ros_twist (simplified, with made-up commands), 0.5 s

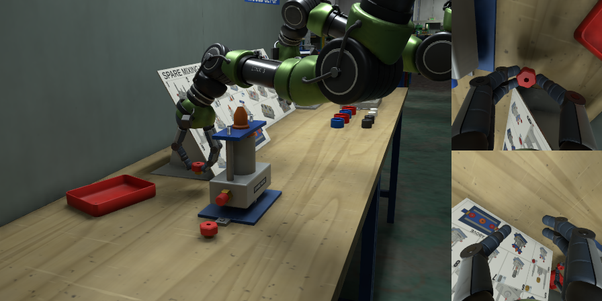R 601 -168 175, -1 0 -100, -87 49 1, 51, tips 0 -35 145, 12 33 147, -12 33 147. L 626 156 61, -2 0 -100, 90 43 -1, 24, tips 0 22 145, 12 -19 146, -12 -18 147. Base. Camera -89 862 365, 64 -72 -26, -75 -66 -3

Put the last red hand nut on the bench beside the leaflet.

right_twist: {linear: {x: 0.000, y: 0.000, z: 0.000}, angular: {x: 0.00, y: 0.00, z: 0.00}}
right_gripper: {position: 0.051}
right_thumb: {thumb_x: 0.000, thumb_y: 0.000, thumb_z: 0.000}
right_index: {index_x: 0.000, index_y: 0.000, index_z: 0.000}
right_middle: {middle_x: 0.000, middle_y: 0.000, middle_z: 0.000}
left_twist: {linear: {x: -0.001, y: -0.001, z: -0.048}, angular: {x: 0.00, y: 0.00, z: 0.00}}
left_gripper: {position: 0.009}
left_thumb: {thumb_x: 0.000, thumb_y: 0.000, thumb_z: 0.000}
left_index: {index_x: 0.000, index_y: 0.000, index_z: 0.000}
left_middle: {middle_x: 0.000, middle_y: 0.000, middle_z: 0.000}
cmd_vel: {linear: {x: 0.000, y: 0.000}, angular: {z: 0.000}}
